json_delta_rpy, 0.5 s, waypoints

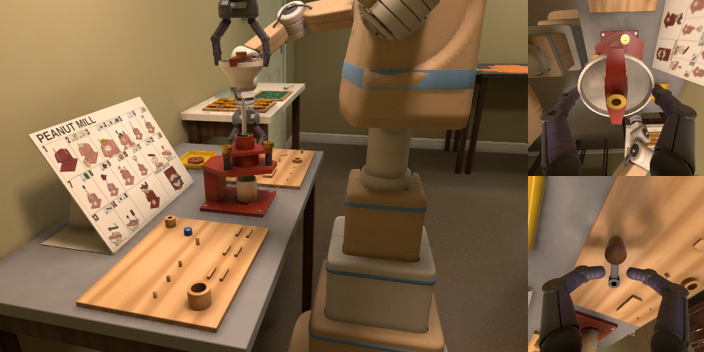R 444 -284 50, -3 6 -100, -87 -50 0, 28, tips 0 -23 130, 0 22 131. L 360 17 382, 1 -11 -99, 100 -1 1, 102, tips 0 60 147, 0 -59 147. Base. Camera 64 969 478, 23 -90 -37, -97 -24 -2

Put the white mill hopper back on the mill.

{"right": {"position": {"x": 0.6, "y": 0.7, "z": 0.0}, "rotation": {"roll": -0.1, "pitch": 0.0, "yaw": 0.0}, "thumb": {"thumb_x": 0.0, "thumb_y": 0.2, "thumb_z": 0.0}, "index": {"index_x": 0.0, "index_y": 0.3, "index_z": -0.1}}, "left": {"position": {"x": -1.5, "y": -5.4, "z": -70.4}, "rotation": {"roll": -0.5, "pitch": 0.1, "yaw": 1.4}, "grip": 0.69, "thumb": {"thumb_x": 0.0, "thumb_y": -40.3, "thumb_z": -3.1}, "index": {"index_x": 0.0, "index_y": 58.2, "index_z": -10.9}}, "base": {"forward": 0.0, "left": 0.2, "turn_left": 0.0}}
